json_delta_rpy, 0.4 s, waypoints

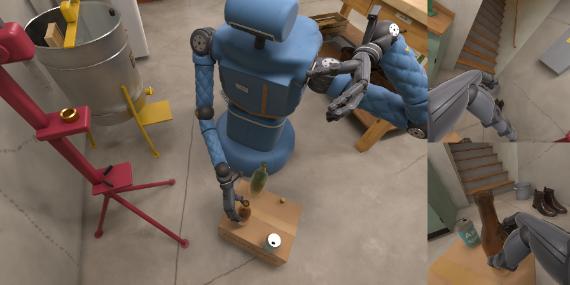R 612 163 320, -6 72 -70, 100 8 -1, 51, tips 17 13 123, 27 81 124, 6 80 125, -15 72 121. L 497 244 998, 58 -75 -33, -76 -64 10, 96, tips 17 13 122, 29 -106 123, 6 -107 125, -18 -107 121. Camera 978 211 1353, -52 -28 -81, -47 88 -1

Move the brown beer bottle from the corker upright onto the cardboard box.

{"right": {"position": {"x": 0.3, "y": -0.6, "z": -5.0}, "grip": 0.38, "thumb": {"thumb_x": 5.0, "thumb_y": 36.1, "thumb_z": -9.5}, "index": {"index_x": -1.9, "index_y": -21.8, "index_z": -4.0}, "middle": {"middle_x": 0.0, "middle_y": -14.7, "middle_z": -3.5}, "ring": {"ring_x": 0.0, "ring_y": -0.7, "ring_z": -0.1}}, "left": {"position": {"x": -0.2, "y": 0.1, "z": 0.1}, "rotation": {"roll": 0.1, "pitch": 0.0, "yaw": 0.0}}}
